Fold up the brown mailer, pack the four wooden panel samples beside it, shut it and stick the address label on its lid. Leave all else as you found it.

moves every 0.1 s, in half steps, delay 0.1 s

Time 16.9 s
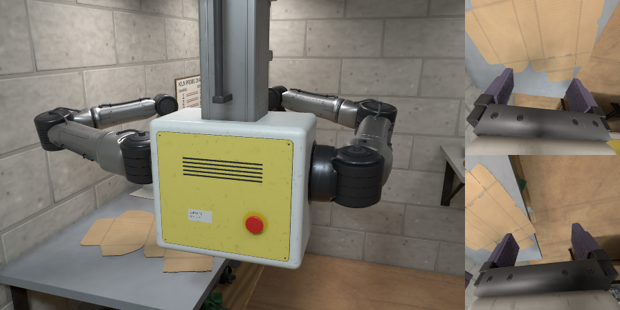C516 R536588570500600500595500470094e601553522 L448593564500600500595500470094e376559528

hold
R500498500 L500498500
R500492500e500492500 L500492500e500492500
R500482500e500482500 L500482500e500482500
R500474500e500474500 L500474500e500474500
R500468500e500468500 L500468500e500468500
R500460500e500462500 L500462500e500462500
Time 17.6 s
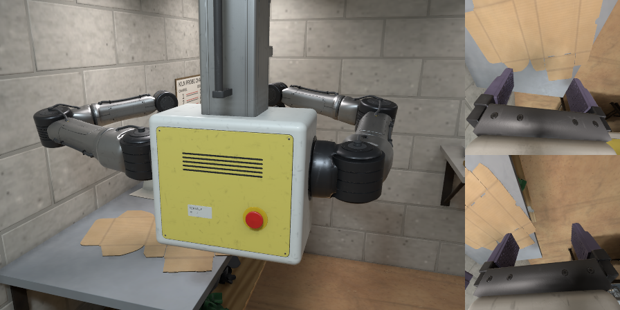C516 R536584570500600500595500470094e601548522 L448589564500600500595500470094e376554528

R500452500e500456500 L500452500e502456501
R499446502e497450500 L500446500e502454501
R500452500e498454499 L500452500e500456503
R500460500e500460500 L500460500e500460500
R500462500e500462500 L500462500e500460500
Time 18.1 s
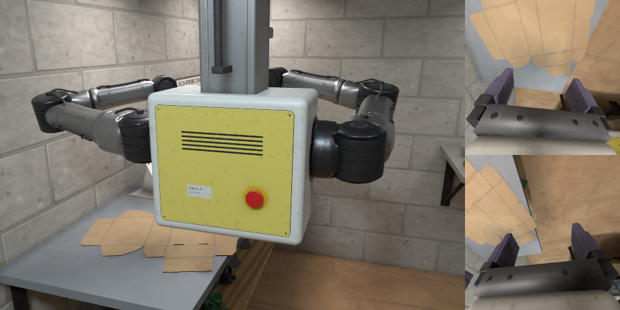C516 R536572571500600500595500470094e601538522 L448578564500600500595500470094e376545528

R500462500e500460500 L500462500e500460500
R500460500e500460500 L500460500e500460500
R500460500e500460500 L500460500e500460500
R500460500e500460500 L500460500e500460500
R500462500e500460500 L500462500e500460500
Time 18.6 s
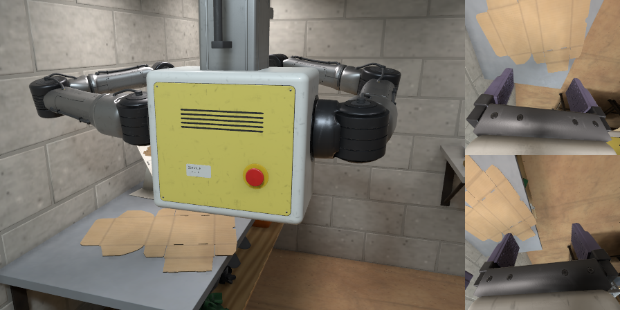C516 R536562570500600500595500470094e601528522 L448567564500600500595500470094e376534528

R500462500e500462500 L500462500e500460500
R500462500e500462500 L500460500e500462500
R500460500e500462500 L500460500e500464500
R500462500e500462500 L500464500e500464500
R500462500e500462500 L500464500e500462500
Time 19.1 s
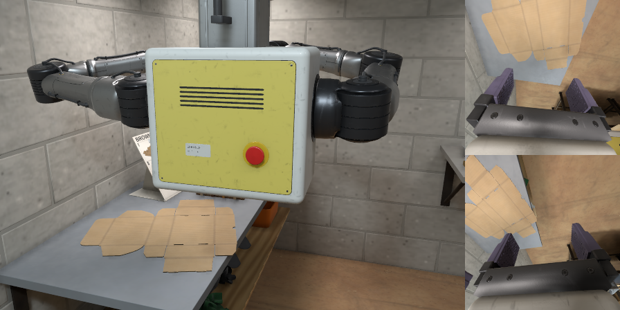C516 R536551570500600500595500470094e601516522 L448556564500600500595500470094e376522528

R500462500e500462500 L500462500e500460500
R500460500e500460500 L500460500e500460500
R500462500e500462500 L500460500e500462500
R500464500e500464500 L500462500e500464500
R500464500e500464500 L500464500e500464500
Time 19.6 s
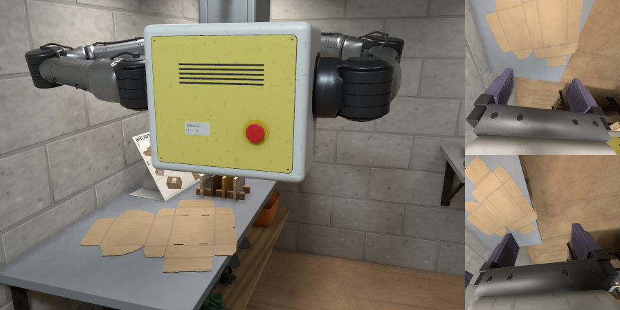C516 R536541570500600500595500470094e601506522 L448546564500600500595500470094e376512528

R500462500e500462500 L500464500e500462500
R500462500e500462500 L500462500e500462500
R500464500e500464500 L500462500e500462500
R500464500e500464500 L500464500e500464500
R500464500e500464500 L500466500e500464500
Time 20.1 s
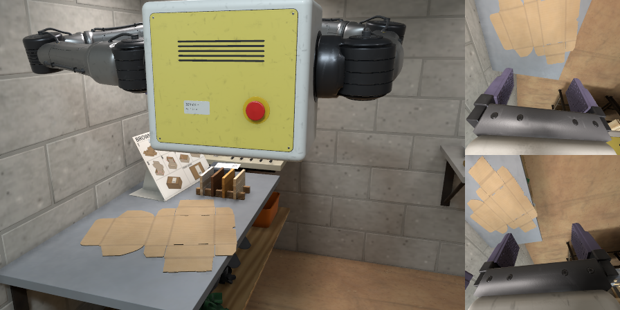C516 R536531570500600500595500470094e601496522 L448537564500600500595500470094e376503528

R500464500e500462500 L500464500e500464500
R500464500e500462500 L500462500e500462500
R500462500e500462500 L500462500e500462500
R500462500e500464500 L500462500e500462500
R500464500e500464500 L500464500e500464500
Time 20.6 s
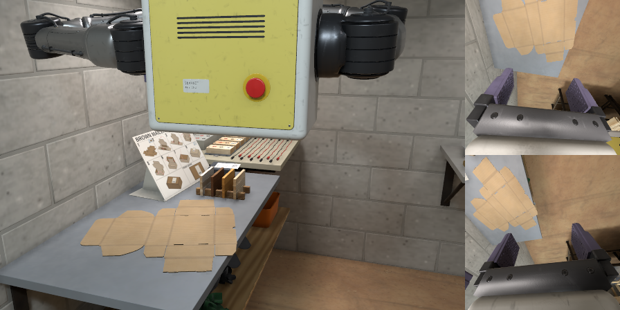C516 R536522570500600500595500470094e601487522 L448527564500600500595500470094e376493528

R500466500e500464500 L500466500e500466500
R500466500e500466500 L500466500e500466500
R500466500e500466500 L500466500e500466500
R500470500e500468500 L500470500e500466500
R500478500e502472501 L500478500e500470500
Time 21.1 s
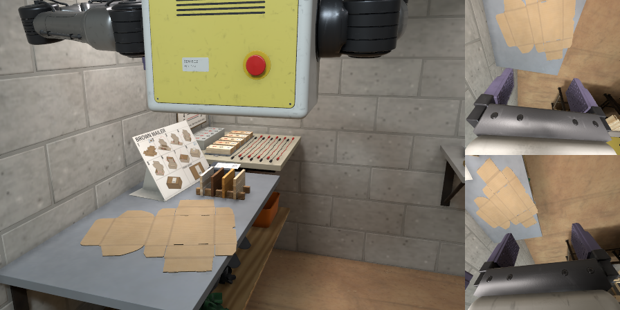C516 R536514570500600500595500470094e601479522 L448519564500600500595500470094e376486528

R500486500e502480501 L500486500e500478497
Re500492500 Le500488500
hold
hold
hold
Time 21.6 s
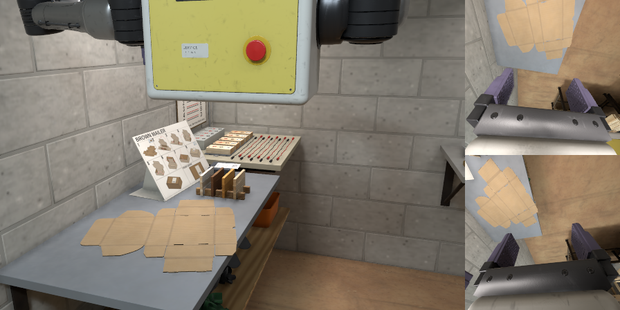C516 R536511570500600500595500470094e601475522 L448516564500600500595500470094e376481528

hold
hold
R500500500 L500500500 B501500504
B503500511
B506500519
B508500526
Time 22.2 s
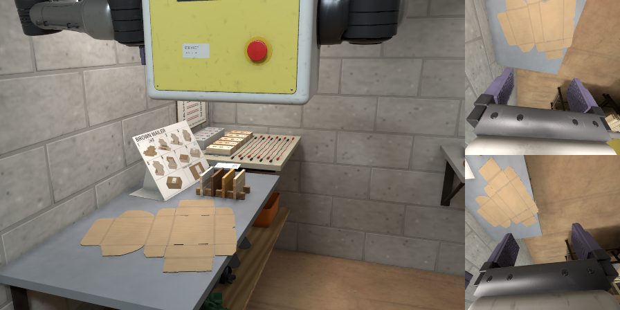C516 R533511572500600500596500472094e599475526 L445516564500600500596500473094e374481525

B510500532
B512499539
B515499546
B517498552
B520497557
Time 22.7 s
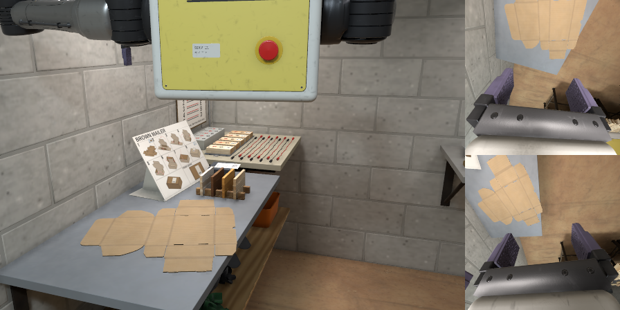C516 R516511582500600500599500487094e588475546 L430516560500600500599500487094e366481512

B522496563
B524495568
B526493572
B528491576
B529489579
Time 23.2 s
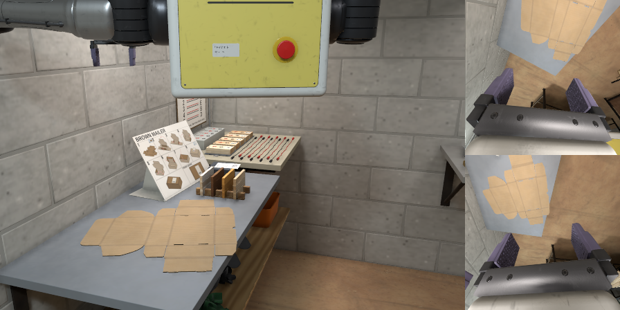C516 R488511593500600500599500512094e567475575 L410516551500600500599500512094e359481487

B530486582
B530484584
B530482586
B530479587
B529477588
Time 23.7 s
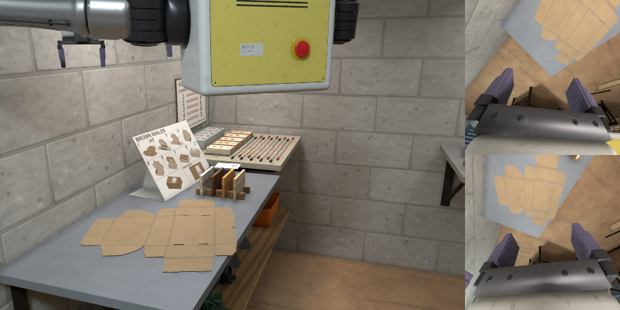C516 R455511597500600500591500542094e536475605 L394516533500600500591500542094e365481458

B527475588
B525474588
B523473586
B521473584
B518473582
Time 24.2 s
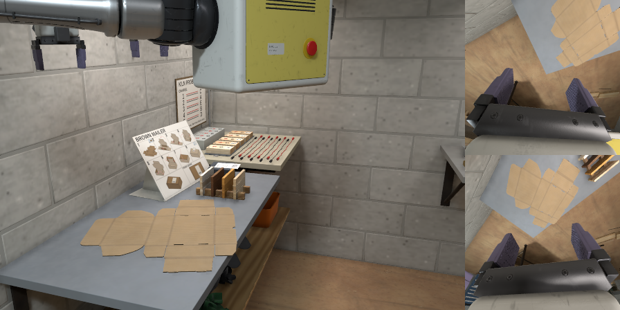C516 R431510591500600500576500566094e509475620 L390516513500600500575500566094e381481435

B515473579
B513473576
B511475572
B508477567
B506479562
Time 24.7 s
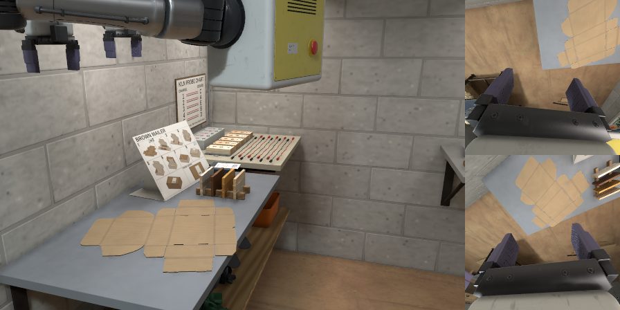C516 R413510578500600500555500584094e480475627 L396516491500600500554500584094e409481413

B505481557
B504483551
B502485545
B501488538
B501490531
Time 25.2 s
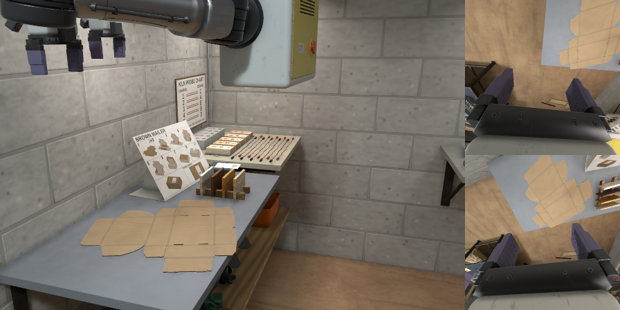C516 R406510564500600500538500593094e461475625 L406516476500600500538500593094e434481402

B501492525
B500494518
B500497511
hold
hold
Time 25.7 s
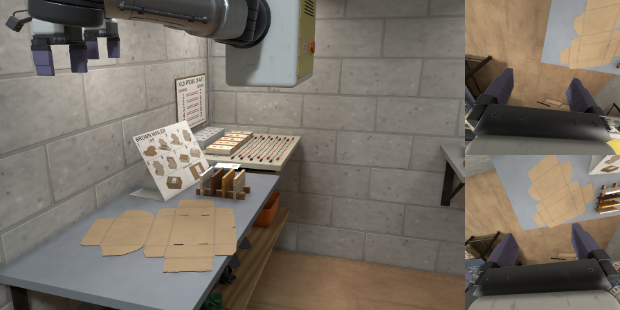C516 R404510558500600500531500595094e453475623 L410516470500600500531500595094e446481398

hold
hold
hold
R513548524500496500466 L512546525500496500466
R526596550500492500500 L525592552500492500500
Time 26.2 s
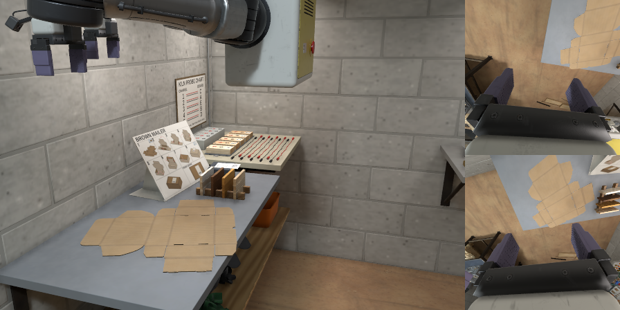C516 R405513559500600500530500595094e454477625 L410518472500600500530500595094e445482398

R536622567498492499500 L536616564501492498500
R534618563497492500500 L533612562503492500500
R532616559497492500500e543562561 L531610561503492500500
R534616560498490499500e543554554 L531612563503492500500
R534618563500490500500 L531612563503492500500e453544553
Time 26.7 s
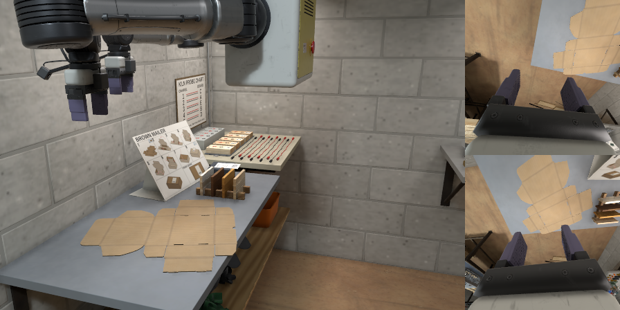C516 R413541574500600498523502597060e462492638 L418546487501600501523499597069e436489406

R534616560499492502500 L531610561502490501500e456550557
R532616559497492500500 L531610561502490501500e459558562
R534616560498492499500 L531612563503492500500e464566565
R533618562500492500500 L530612562503492500500
R534618560499490502500 L531612561502492501500
